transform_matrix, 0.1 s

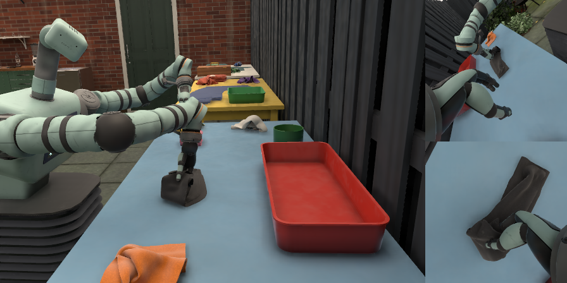R 545 -125 47, -20 -81 -55, 13 54 -83, 3, tips 13 26 106, 18 41 105, 3 41 106. L 511 254 152, 0 0 -100, -21 98 0, 50, tips 13 -8 105, 18 -71 105, 3 -71 105. Base. Camera 700 -1008 425, -6 96 -29, 100 5 -4
right matrix: -0.972 0.130 -0.197 0.545 0.236 0.537 -0.810 -0.125 0.000 -0.834 -0.552 0.047; gripper: 0.003; thumb: 0.013 0.026 0.106; index: 0.018 0.041 0.105; middle: 0.003 0.041 0.106
left matrix: -0.977 -0.213 0.002 0.511 -0.213 0.977 0.002 0.254 -0.003 0.002 -1.000 0.152; gripper: 0.050; thumb: 0.013 -0.008 0.105; index: 0.018 -0.071 0.105; middle: 0.003 -0.071 0.105
base: 0.000 0.000 0.000

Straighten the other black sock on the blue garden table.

right matrix: -0.978 0.099 -0.186 0.546 0.210 0.464 -0.861 -0.121 0.001 -0.880 -0.474 0.042; gripper: 0.000; thumb: 0.013 0.043 0.101; index: 0.018 0.036 0.103; middle: 0.004 0.037 0.104
left matrix: -0.977 -0.213 0.003 0.511 -0.213 0.977 0.002 0.254 -0.003 0.002 -1.000 0.152; middle: 0.003 -0.070 0.105
